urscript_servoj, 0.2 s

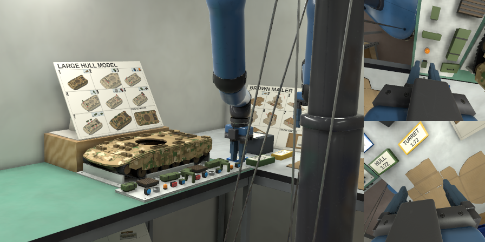R joints 51 -7 116 0 -110 -36, 273 -453 154, 0 0 -100, -26 -97 0, 94. L joints -53 23 56 0 -79 152, 369 -172 34, 0 0 -100, 99 14 0, 25. Torso joints 815. Base. Camera -776 1048 444, 76 -63 -16, -63 -77 3
servoj([0.8870, -0.1177, 2.0263, -0.0021, -1.9115, -0.6251]) # right
rq_move(0) # right
servoj([-0.9307, 0.4094, 0.9744, -0.0001, -1.3825, 2.6462]) # left
rq_move(187) # left
set_torso([0.815])
set_base([0.000, 0.000, 0.0000])

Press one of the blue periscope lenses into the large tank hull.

servoj([0.8870, -0.1184, 2.0275, -0.0021, -1.9116, -0.6251]) # right
servoj([-0.9308, 0.4256, 0.9018, -0.0002, -1.3236, 2.6458]) # left
set_base([0.000, 0.000, -0.0002])
